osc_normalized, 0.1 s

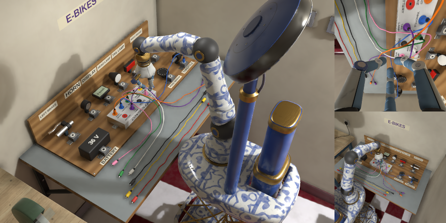R 491 -74 175, 0 -11 -99, 88 -48 5, 21, tips 0 -19 147, 16 9 146, -16 10 147. Base. Camera -315 997 1387, 38 -58 -72, -84 -54 -1

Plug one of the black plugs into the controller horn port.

[-0.056, -0.075, -0.003, -0.016, 0.027, 0.199, 0.70, 0.000, 0.000, 0.000, 0.000, 0.000, 0.000, 0.000, 0.000, 0.000, 0.000, 0.000, 0.000]
